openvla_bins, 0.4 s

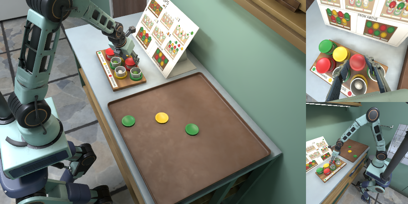R -113 -216 1279, 17 27 95, 90 35 -26, 58. Base. Camera 918, 4 -65 -76

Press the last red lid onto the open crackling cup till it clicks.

129 113 111 128 128 128 89 128 128 128
